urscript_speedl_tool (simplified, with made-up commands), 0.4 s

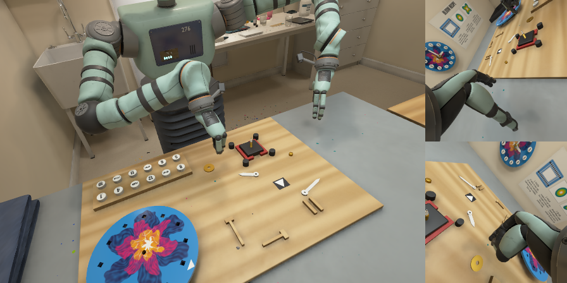R -24 391 451, 0 100 0, 39 0 -92, 0, tips 17 37 68, 14 41 104, 5 37 63. L 288 393 625, 0 100 0, 28 0 96, 81, tips 13 10 103, 18 -89 104, 3 -89 105. Base. Camera 480, -7 62 78, 99 10 0

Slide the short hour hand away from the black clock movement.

right: speedl(in_tool([0.164, 0.138, 0.049, 0.00, 0.00, 0.00]), a=5)
right: rq_move(255)
right: set_thumb([0.000, 0.000, 0.000])
right: set_index([0.000, 0.000, 0.000])
right: set_middle([0.000, 0.000, 0.000])
left: speedl(in_tool([-0.001, 0.000, 0.001, 0.00, 0.00, 0.00]), a=5)
left: rq_move(0)
left: set_thumb([0.000, 0.000, 0.000])
left: set_index([0.000, 0.000, 0.000])
left: set_middle([0.000, 0.000, 0.000])
set_base([0.000, 0.000, 0.000])
